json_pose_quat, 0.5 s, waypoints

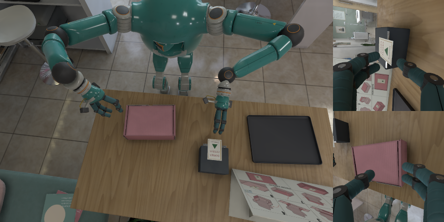R 588 -192 191, 20 47 -86, 6 -88 -47, 48, tips 0 -33 146, 12 32 147, -12 31 147. L 612 248 103, 90 -10 -43, -43 1 -90, 29, tips 0 23 146, 12 -23 146, -12 -23 147. Base. Camera 846 89 891, -36 -8 -93, -8 100 -5
{"right": {"position": [0.588, -0.192, 0.191], "rotation": [0.242, -0.964, -0.005, -0.108], "gripper": 0.048, "thumb": [0.000, -0.033, 0.146], "index": [0.012, 0.032, 0.147], "middle": [-0.012, 0.031, 0.147]}, "left": {"position": [0.612, 0.248, 0.103], "rotation": [0.346, -0.576, 0.619, -0.406], "gripper": 0.029, "thumb": [0.000, 0.023, 0.146], "index": [0.012, -0.023, 0.146], "middle": [-0.012, -0.023, 0.147]}, "base": [0.000, 0.000, 0.000]}

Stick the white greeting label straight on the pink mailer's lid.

{"right": {"position": [0.589, -0.192, 0.191], "middle": [-0.012, 0.032, 0.147]}, "left": {"position": [0.647, 0.244, 0.083], "gripper": 0.018, "thumb": [0.000, 0.016, 0.145], "index": [0.012, -0.018, 0.146], "middle": [-0.012, -0.018, 0.147]}}
